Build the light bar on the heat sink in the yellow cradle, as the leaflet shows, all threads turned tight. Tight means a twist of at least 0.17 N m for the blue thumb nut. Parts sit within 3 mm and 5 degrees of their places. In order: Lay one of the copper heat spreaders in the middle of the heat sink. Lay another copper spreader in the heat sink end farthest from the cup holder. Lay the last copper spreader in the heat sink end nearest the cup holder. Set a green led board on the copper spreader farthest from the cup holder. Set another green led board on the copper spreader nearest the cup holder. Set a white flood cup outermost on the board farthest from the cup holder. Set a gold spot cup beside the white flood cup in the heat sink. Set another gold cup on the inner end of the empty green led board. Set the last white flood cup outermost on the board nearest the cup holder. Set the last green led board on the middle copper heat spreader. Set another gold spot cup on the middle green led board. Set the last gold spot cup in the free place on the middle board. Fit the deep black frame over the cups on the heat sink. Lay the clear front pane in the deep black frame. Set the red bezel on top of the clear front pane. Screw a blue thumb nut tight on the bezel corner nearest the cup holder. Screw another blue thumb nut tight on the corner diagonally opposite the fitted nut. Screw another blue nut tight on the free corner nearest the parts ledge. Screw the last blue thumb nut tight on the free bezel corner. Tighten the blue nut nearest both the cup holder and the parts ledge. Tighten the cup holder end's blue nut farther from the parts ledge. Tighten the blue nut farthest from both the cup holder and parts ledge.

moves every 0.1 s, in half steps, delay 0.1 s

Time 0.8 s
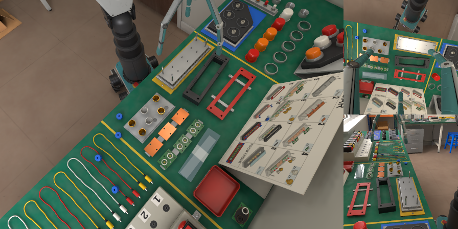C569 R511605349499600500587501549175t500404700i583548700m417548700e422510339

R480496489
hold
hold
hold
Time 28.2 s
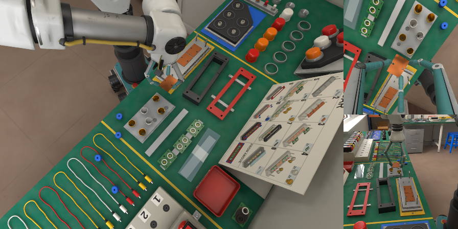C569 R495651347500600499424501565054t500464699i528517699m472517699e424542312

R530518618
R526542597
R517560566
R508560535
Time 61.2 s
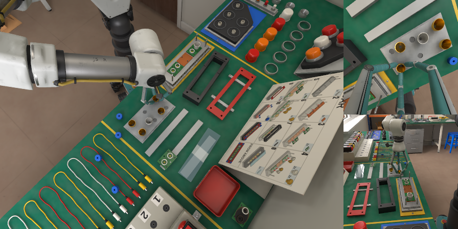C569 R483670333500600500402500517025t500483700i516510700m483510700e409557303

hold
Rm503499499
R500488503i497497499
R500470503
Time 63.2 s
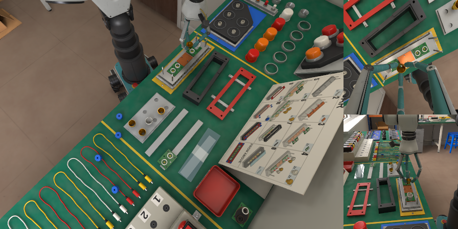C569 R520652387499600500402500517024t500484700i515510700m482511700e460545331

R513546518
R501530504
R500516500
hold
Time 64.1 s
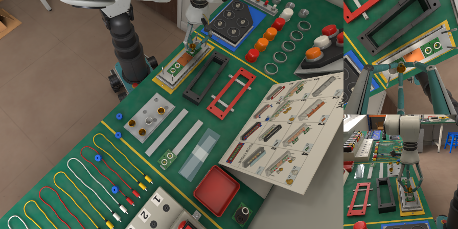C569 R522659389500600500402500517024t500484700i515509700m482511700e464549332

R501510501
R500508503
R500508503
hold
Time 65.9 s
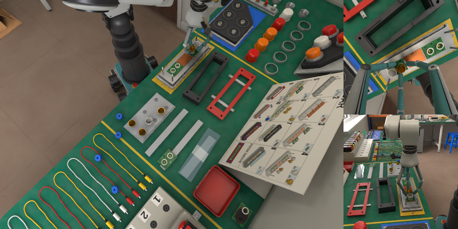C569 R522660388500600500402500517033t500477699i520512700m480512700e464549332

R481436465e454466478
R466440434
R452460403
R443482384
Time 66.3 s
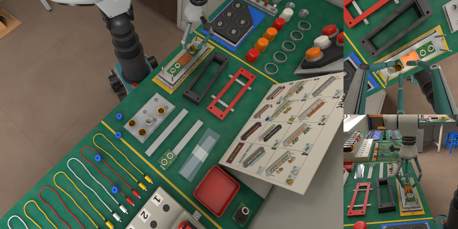C569 R519652382501600500402501517040t500473699i523513699m477513699e454544326

R437496375
R436498374
R437498375
R438498374e390510450
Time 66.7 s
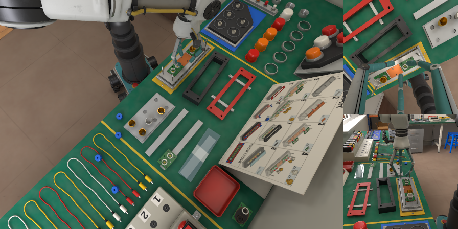C569 R508651360501600500402501517040t500473699i523513699m477513699e435546314

R438498374
R438500374
R439504377
R441514379
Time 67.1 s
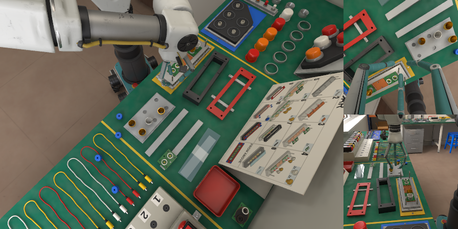C569 R496651336501600501402501517040t500473699i523513699m477513699e417548307

R447530391
R458544414
R474552447e471530486
R490542476
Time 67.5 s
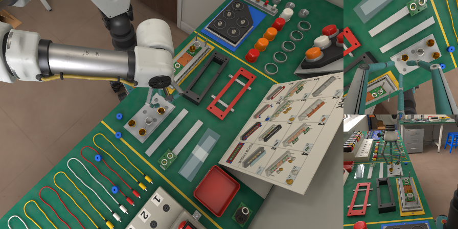C569 R489656321500600501402500517040t500473699i523513699m477513699e406554304

R499528496
R501514501
hold
hold
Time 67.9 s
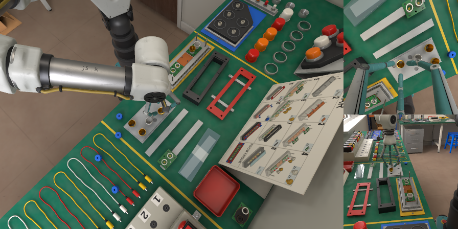C569 R488661319500600500402500517040t500473699i523513699m477513699e407556303

hold
hold
R500510503
R500522503
R500530503
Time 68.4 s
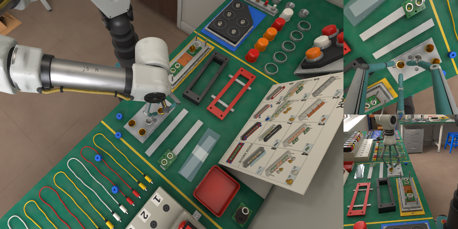C569 R488662318500600500402500517040t500473699i523513699m477513699e407556303

R500530503t500503500i498499500m502499500
R500524503t500505500i496498500m504498500
R500516503t500505500
R501508501t500505500i496498500m504498500
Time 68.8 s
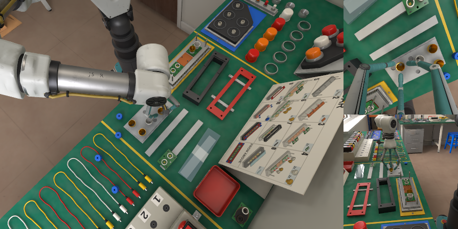C569 R488668319500600500402500517032t500478699i520511699m480511699e408559302

Rt500505500i497498500m504498500
Rt500505500i497498500m504498500
Rt500505500i497498500m504498500
Rt500500499i501500500m500499500
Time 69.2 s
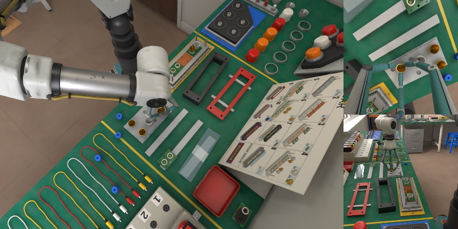C569 R488668318500600500402500517025t500483700i517510699m484510700e408559302

Rt500502499i498499499m503498499
hold
Ri497498499
R501490504
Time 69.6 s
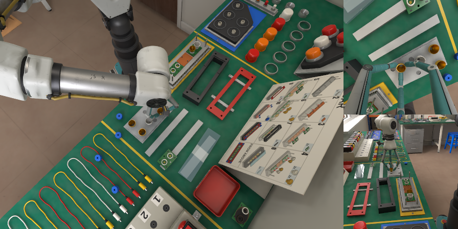C569 R488668318500600500402500517024t500483699i517510699m484510700e408559302

R501472504
R504446510i497499500
R506420520
R513408544e500450517
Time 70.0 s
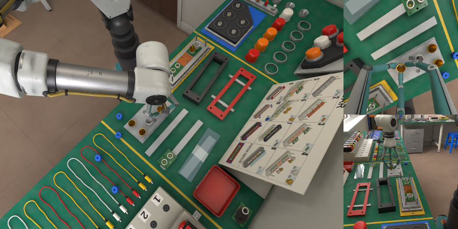C569 R489659320500600500402500517024t500483699i517510700m484510700e407556303

R522412572
R533430598
R540456617
R544476624
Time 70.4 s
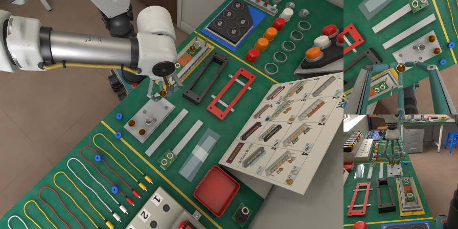C569 R493649333500600500402501517024t500483699i517510700m484510700e413547307

R543490628e585476530
R543496628
R542500629
R540512622
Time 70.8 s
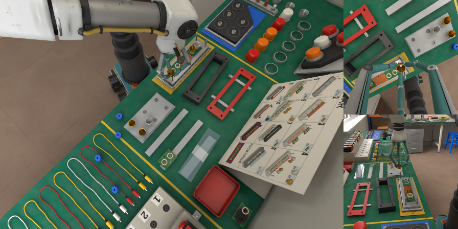C569 R500648354500600500402500517024t500483699i517510700m484510700e429543313

R536532607
R527546579
R515550545
R506542520
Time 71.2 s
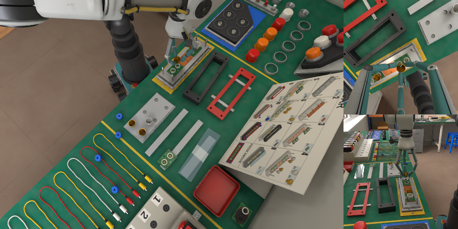C569 R505654369500600500402500517024t500483699i517510700m484510700e443544319

R500528506
R500516503
hold
hold
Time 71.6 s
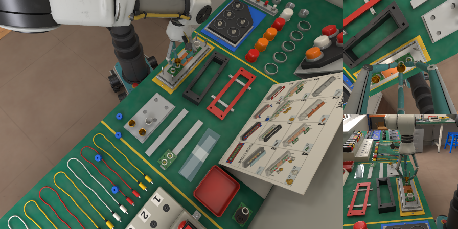C569 R505658370500600500402500517024t500483699i517510700m484510700e444547318

R501498501
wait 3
R500504503
R501508501
R501510501e501502499
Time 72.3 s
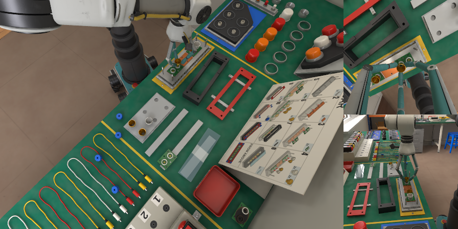C569 R505659370500600500402500517024t500483699i517510700m484510700e444547318

R501510501
R500508503
R500508503
hold
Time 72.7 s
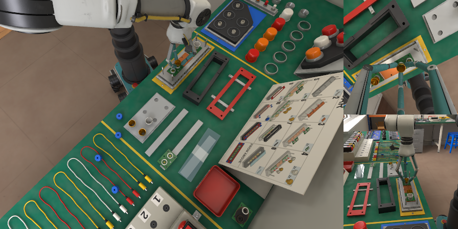C569 R506661369500600500402500517024t500483699i517510700m484510700e445547318

hold
R500500503
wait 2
R500500503t500501500i499499499m502500499
R500502503t500501500i500500501m500500501
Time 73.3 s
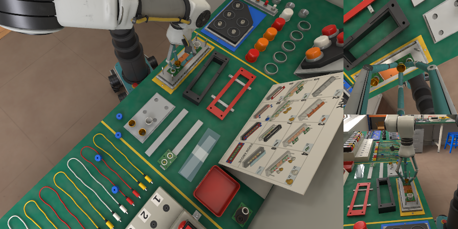C569 R505661369500600500402500517024t500483699i517510700m484510700e445547318

Rt500499500i501501500m499500500
Rt500498500i501501500m498501500
Rt500497500i502501500
Rt500496500i503501500m498502500
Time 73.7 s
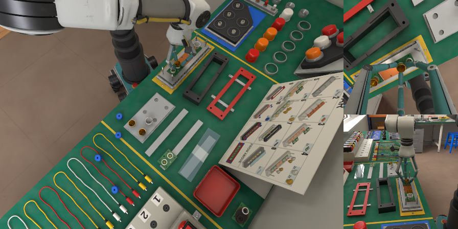C569 R505662369500600500402500517027t500481699i518511700m482511700e445548318

Ri502501500m498501500
Rt500498500
R501488501t500499500
R501470501
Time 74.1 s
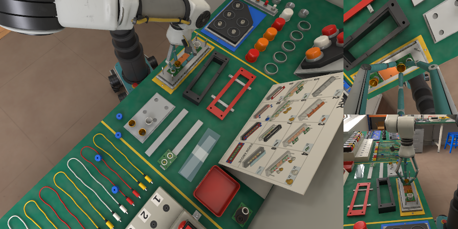C569 R505662369500600500402500517033t500478699i520512700m480512700e445548318

R494450489t500495500i503502500m497502500
R482436464
R465440430
R452462400
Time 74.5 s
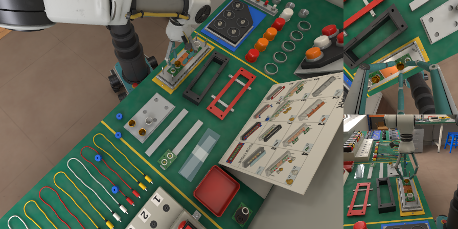C569 R504654366500600500402500517040t500473699i523513700m477513700e437544316

R441484382e385506455
R438496374e382514458
R438498371
R437498372
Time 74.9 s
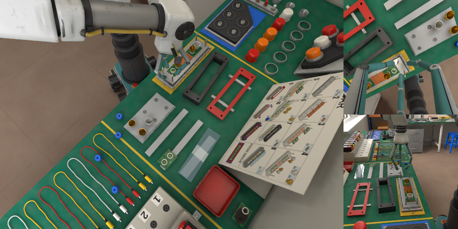C569 R493651343501600500402501517041t500473699i523514700m477514700e417545309

R438502374
R438506374
R441516379
R444530385e425534489
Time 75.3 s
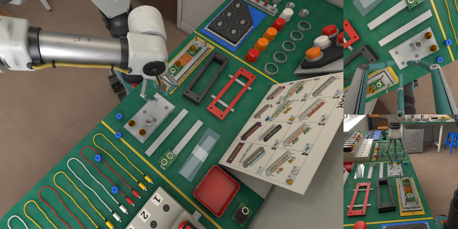C569 R484651324501600501402501517041t500473699i523514700m477514700e399551305

R455542409
R472546440
R487540471
R497528492
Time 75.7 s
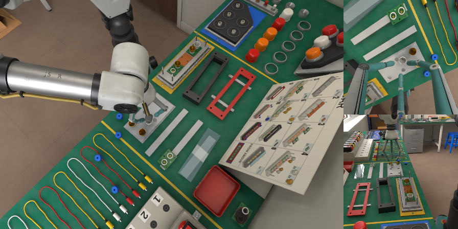C569 R476659309500600501402500517041t500473699i523514700m477514700e393556303

R500514500
hold
R501500504
hold
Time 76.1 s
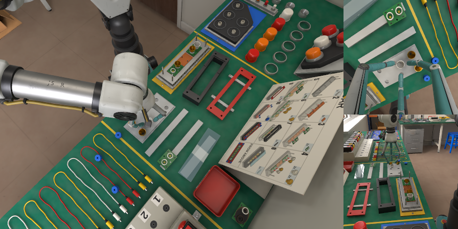C569 R476661308500600500402500517041t500473699i523514700m477514700e393557303

hold
hold
R501510501
R501522501
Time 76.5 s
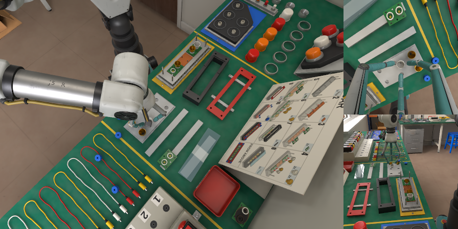C569 R476662308500600500402500517041t500473699i523514700m477514700e393557303

R500530503
R501530504t500503500i497498500m503498500
R501522504t500505500i495497500m505497500
R501516504
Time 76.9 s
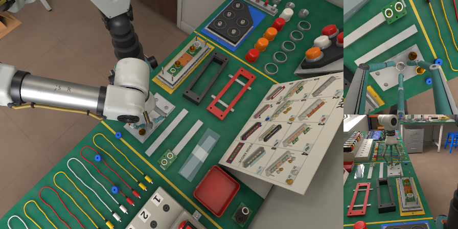C569 R477667308500600500402500517035t500475699i521512700m480512700e395560302

R501508501t500505500i495497500m505497500
Rt500505500i495497500m505497500
R501500501t500505500i495497500m505497500
Rt500505500i495497500m501499500
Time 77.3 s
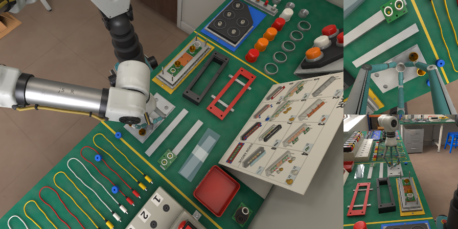C569 R477668308500600500402500517024t500481700i516509700m484510700e395560302

Rt500502499i497498498m503498498
Ri497498498
Rt500501499
R500498503m503498499
R500488503
R500470503
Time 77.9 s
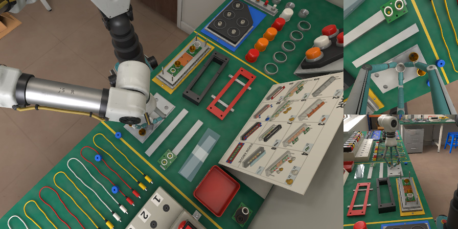C569 R477668308500600500402500517024t500481699i516509699m484509699e395560302

R504442513
R512418531e496460513
R524410556e510450515
R537416586e533444518
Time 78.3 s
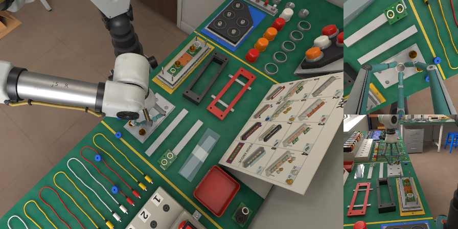C569 R478659311501600500402501517024t500481699i516509699m484509699e395554304

R546436608
R552458622
R553476629
R556486632
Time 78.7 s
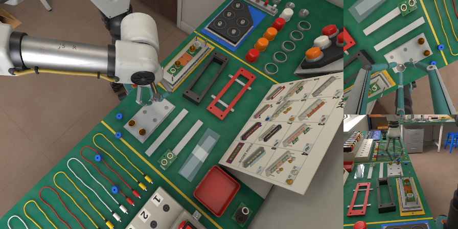C569 R485649328500600500402500517024t500481699i516509699m484509699e406547307

R556494635
R557498633e605476532
R553510626
R547528612
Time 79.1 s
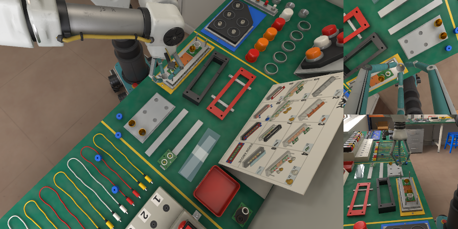C569 R494648350500600499402500517024t500481699i516509699m484509699e424542312

R535544587
R521552551
R509546522
R502530507
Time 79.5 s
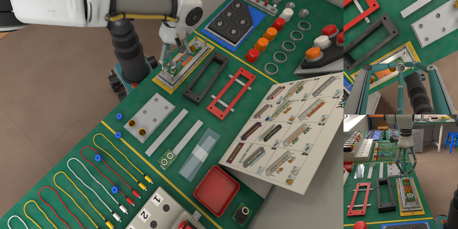C569 R500655363500600500402500518024t500481699i516509699m484509699e437545315

R500516503
hold
hold
hold
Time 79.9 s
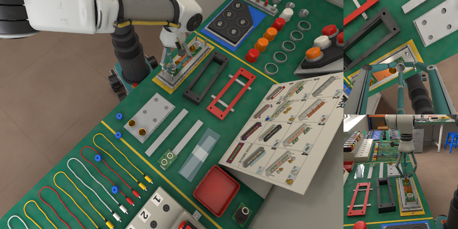C569 R500658364500600500402500517024t500481699i516509699m484509699e437546315

hold
R499502501
R499508501
R499510501
R500510503
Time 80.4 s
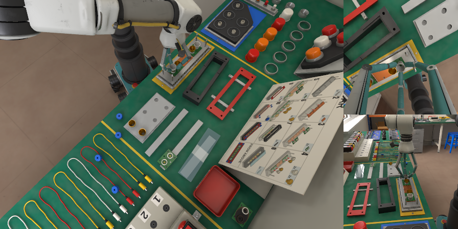C569 R500660363500600500402500517024t500481699i516509699m484509699e437547315

R500508503
R500508503
hold
hold
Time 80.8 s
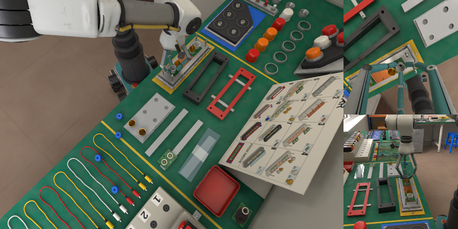C569 R500661364500600500402500517024t500481699i516509699m484509699e438547315

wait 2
R501500501t500501500i499499500m501499500
R503502503t500501500i500500501m500500501
Rt500499500i501501500m499501500
Rt500498500i501501500m499501500
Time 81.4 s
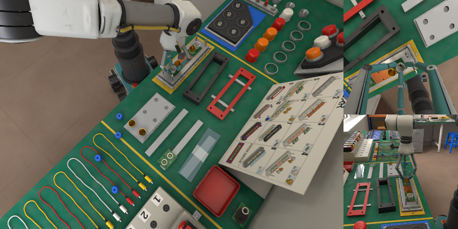C569 R500662364500600500402500517026t500480700i517510700m483510700e438548315

Rt500497500i502501499m498501499
Ri503501500
Rm498501500
Ri502501500
